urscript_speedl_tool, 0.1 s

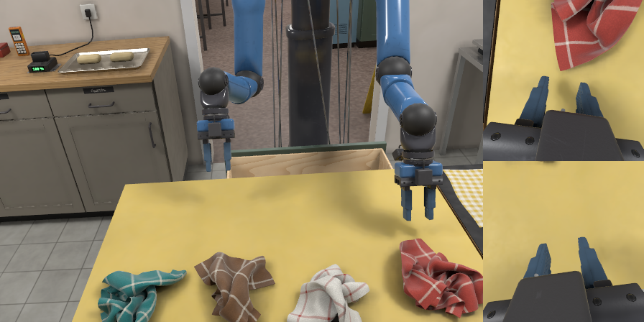R -106 626 957, -1 87 -50, -100 0 1, 40. L 368 688 794, 0 91 -40, -100 0 1, 40. Base. Camera 1547, -4 54 84, 100 7 0

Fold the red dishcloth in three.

speedl(in_tool([0.000, 0.000, 0.000, 0.00, 0.00, 0.00]), a=5) # right
rq_move(146) # right
speedl(in_tool([0.009, 0.022, 0.007, 0.06, 0.09, -0.35]), a=5) # left
rq_move(146) # left
set_base([0.000, 0.000, 0.00])
